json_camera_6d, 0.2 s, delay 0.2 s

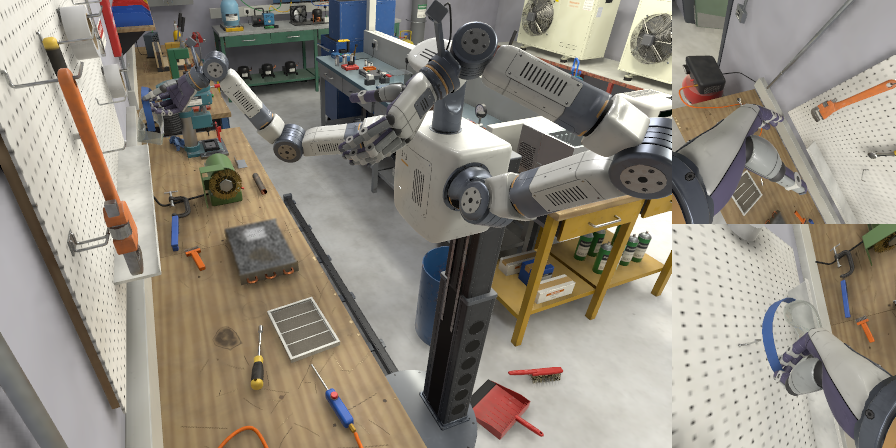R -543 -357 1296, -81 41 -43, -35 26 90, 0, tips 16 38 124, 21 52 126, 5 50 124, -13 51 121, -27 49 109. L 27 -170 750, -87 14 47, 14 -85 51, 96, tips 15 12 123, 21 -106 124, 4 -106 125, -13 -107 122, -28 -104 102. Base. Camera 1891, -1 -84 -55
{"right": {"position": [-0.543, -0.357, 1.296], "rotation": [-0.478, -0.876, 0.067, -0.346, 0.258, 0.902], "gripper": 0.000, "thumb": [0.016, 0.038, 0.124], "index": [0.021, 0.052, 0.126], "middle": [0.005, 0.050, 0.124], "ring": [-0.013, 0.051, 0.121], "little": [-0.027, 0.049, 0.109]}, "left": {"position": [0.027, -0.170, 0.750], "rotation": [-0.465, -0.513, -0.722, 0.140, -0.848, 0.512], "gripper": 0.096, "thumb": [0.015, 0.012, 0.123], "index": [0.021, -0.106, 0.124], "middle": [0.004, -0.106, 0.125], "ring": [-0.013, -0.107, 0.122], "little": [-0.028, -0.104, 0.102]}, "base": [0.000, 0.000, 0.000]}

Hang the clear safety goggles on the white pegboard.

{"right": {"position": [-0.554, -0.358, 1.291], "rotation": [-0.474, -0.878, 0.064, -0.348, 0.254, 0.902], "gripper": 0.000, "thumb": [0.012, 0.076, 0.103], "index": [0.018, 0.024, 0.110], "middle": [0.005, 0.039, 0.118], "ring": [-0.011, 0.045, 0.119], "little": [-0.028, 0.050, 0.109]}, "left": {"position": [0.027, -0.170, 0.751], "rotation": [-0.466, -0.513, -0.721, 0.141, -0.848, 0.512], "gripper": 0.096, "thumb": [0.015, 0.012, 0.123], "index": [0.021, -0.106, 0.124], "middle": [0.004, -0.106, 0.125], "ring": [-0.013, -0.107, 0.122], "little": [-0.028, -0.104, 0.102]}, "base": [0.000, 0.000, 0.000]}
